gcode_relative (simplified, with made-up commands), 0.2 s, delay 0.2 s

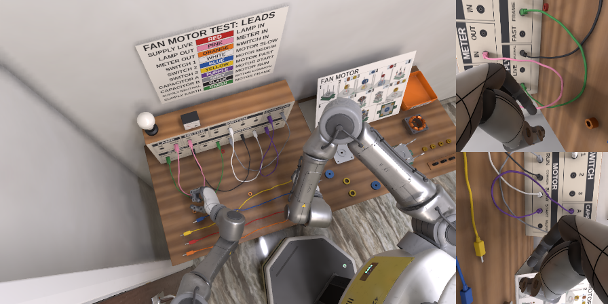R 430 -242 112, -8 -73 -67, 99 -11 0, 9, tips 16 33 134, 17 69 135, 7 47 80, -11 43 71. L 706 127 99, 55 52 -65, -68 74 1, 9, tips 16 -32 134, 17 -69 136, 7 -47 80, -11 -43 71. Base. Camera 480 174 1187, 22 -25 -94, -77 -64 -1

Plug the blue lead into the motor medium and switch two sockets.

T1 G91 G1 X-12.0 Y-7.5 Z-23.2 A-0.1 B0.1 C-5.3 S8.8
T2 G91 G1 X-17.5 Y8.4 Z-16.9 A-0.4 B0.2 C4.8 S9.5
